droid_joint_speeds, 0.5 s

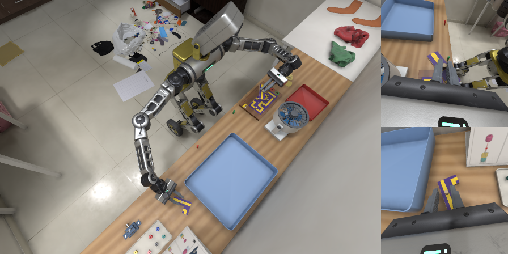R joints 81 84 -87 54 -46 52 -60, 496 -641 62, 75 17 -64, 22 -97 0, 28. L joints 76 49 -54 93 -50 84 -54, 434 119 201, -16 -82 -55, -98 21 -2, 11. Torso joints 246. Base. Camera 567 -647 1090, -28 30 -91, 72 69 1

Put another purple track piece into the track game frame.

[0.01, 0.00, 0.00, 0.00, -0.02, 0.01, 0.01, 0.75, -0.20, -0.05, -0.10, -0.13, 0.10, 0.48, -0.69, 1.00, -0.005, 0.000, 0.000, 0.000]
